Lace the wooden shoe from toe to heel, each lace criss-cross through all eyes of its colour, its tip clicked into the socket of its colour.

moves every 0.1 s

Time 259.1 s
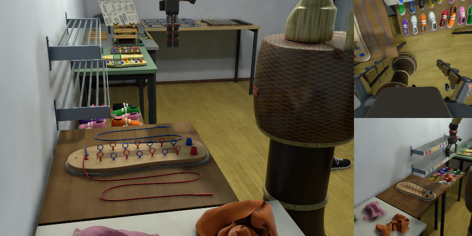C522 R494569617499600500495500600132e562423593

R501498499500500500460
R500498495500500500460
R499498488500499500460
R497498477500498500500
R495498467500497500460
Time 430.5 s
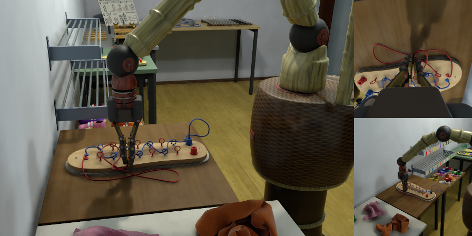C522 R464625484500600500400500491003e540497529

R498499516
R498499517
R498499516
R499499515
R499499512
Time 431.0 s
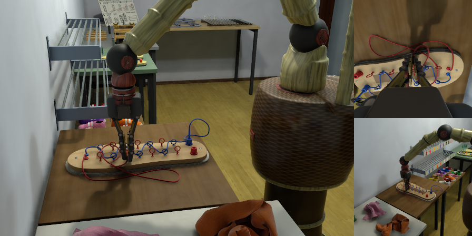C522 R463625492500600500400500491003e539496533

R500498507
hold
R501498501
hold
hold
R501498501500499500522
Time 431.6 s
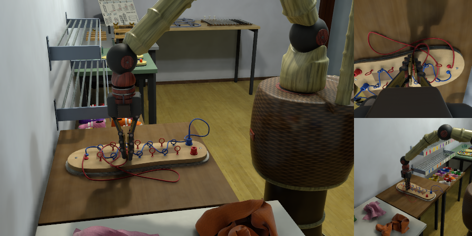C522 R463626493500600500400500491003e539496533

hold
hold
hold
hold
hold
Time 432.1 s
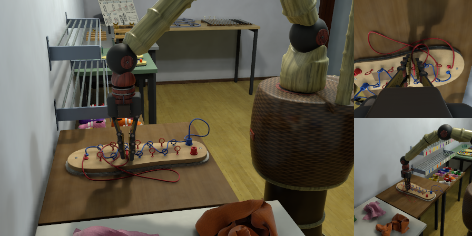C522 R463626493500600500400500490015e539496533

hold
hold
R500496502499498500500
R500494503499495500500
R499493507500493501500
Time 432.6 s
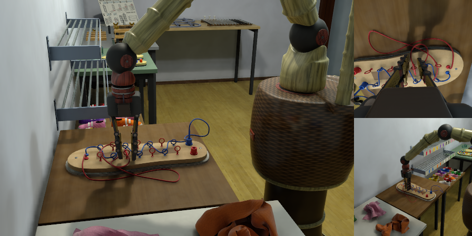C522 R462625494500600500401500488025e539495534

R499495511500495501500
R498496518500497500500
R497498525
R496498526
R497498522
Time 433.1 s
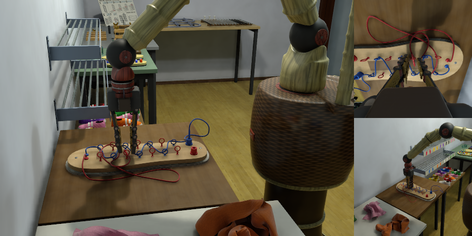C522 R461624503500600500402500482025e539493538

R499498513
R500498506
hold
hold
hold
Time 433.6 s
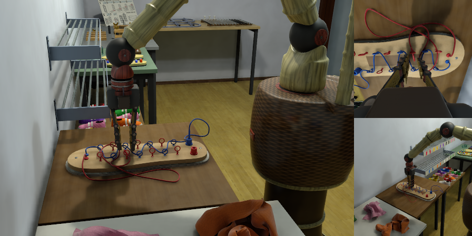C522 R460624506500600500402500482025e538493540

hold
hold
hold
hold
hold
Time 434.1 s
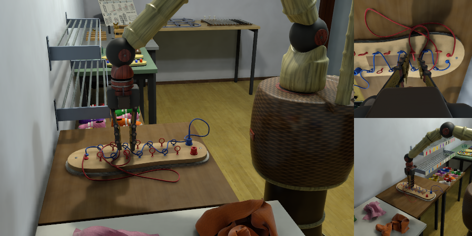C522 R460624506500600500402500482025e538493540

R500500500500494500488
R499501500500488500500
R499503500500487500500
R499504500499490500500
R500508500499494500500
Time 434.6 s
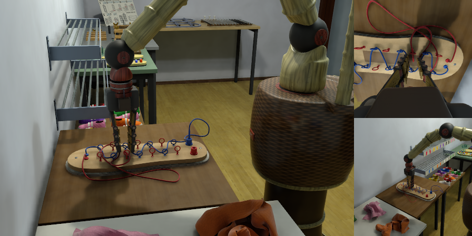C522 R459626505500600500405500468024e537494539

R501510501
R501507501
R501501501
hold
hold
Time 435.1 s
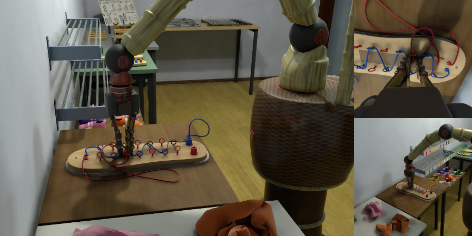C522 R459628505500600500406500465013e536496539

hold
hold
R501499501500500500487
hold
hold
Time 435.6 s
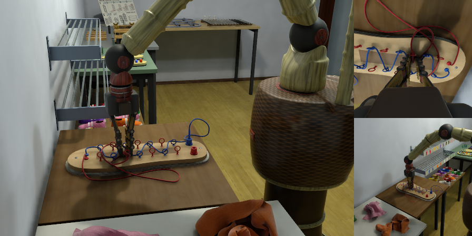C522 R459628505500600500406500465013e536496539

hold
hold
hold
hold
hold
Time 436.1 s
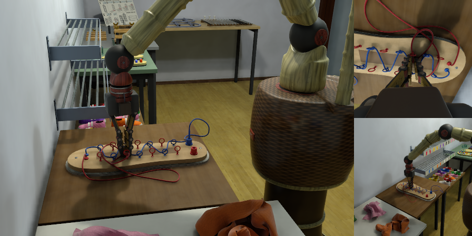C522 R459629505500600500406500465006e536496539

hold
hold
R501495503500502501500
R501489505500504501500
R501483508500507500500
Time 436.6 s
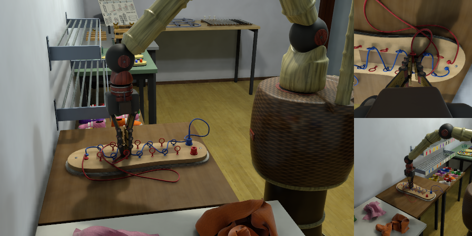C522 R459627506499600500405499468005e537495540

R501479509500508499500
R501479512500508500500
R502483514500507500500
R504490521500507500500
R506496530500508500500
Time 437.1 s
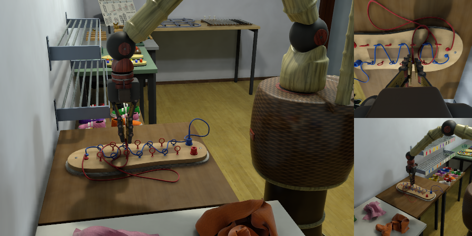C522 R460620512500600500402500481005e540489544

R507500538500510500500
R507503539500511500500
R504507539500514499500
R502514541500517500500
R505518544501519500500
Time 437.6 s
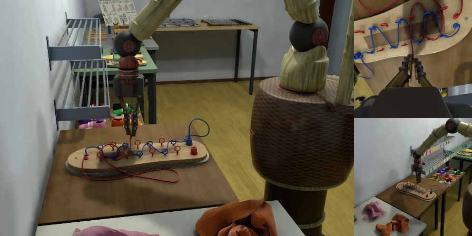C522 R462624531500600499400500503005e540487553

R509515546501520500500
R513509546501519500500
R517507544500519500500
R518506541500518500500
R517505539501516500500
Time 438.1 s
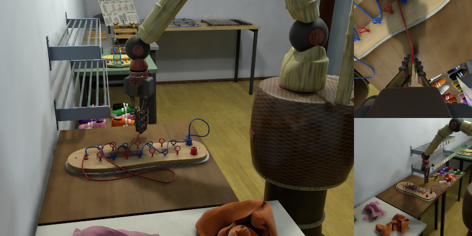C522 R468630553500600499406500535005e541486563

R514504533501513500500
R511504524501510500500
R507505513501507500500
R503507504
R501506499500501500500
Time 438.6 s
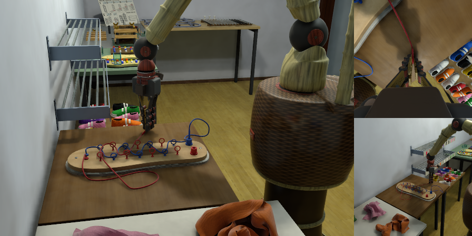C522 R473633563500600500413500550005e542485568

hold
hold
hold
R501500500500500500520
hold
hold
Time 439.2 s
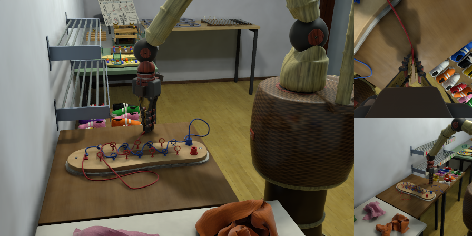C522 R473634563500600500413500550007e542486568

hold
hold
hold
hold
hold
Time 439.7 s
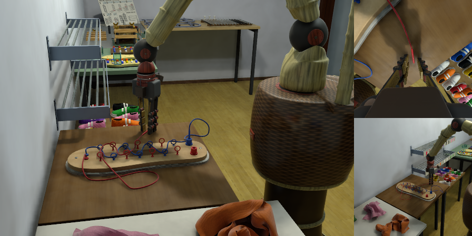C522 R473634563500600500413500550026e542486568

R500498500
R498496496
R494494490
R490494482
R487496477
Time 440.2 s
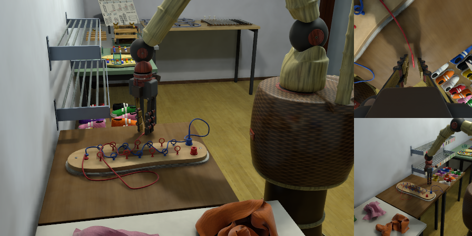C522 R470633558500600500413500550026e541486566

R489498479
R492499485
R496498493
hold
hold
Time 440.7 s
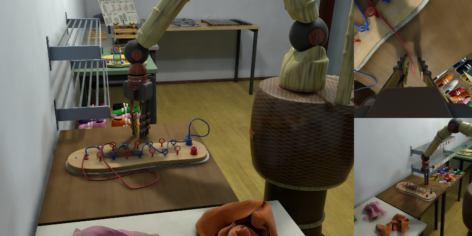C522 R466633552500600500413500550026e539488562

hold
hold
hold
hold
hold
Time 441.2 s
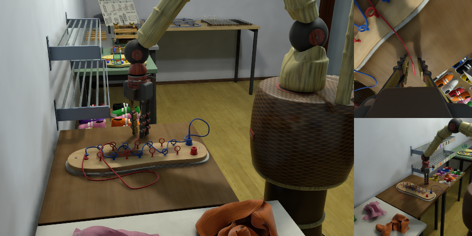C522 R466633552500600500413500550026e539488562

hold
hold
hold
hold
hold
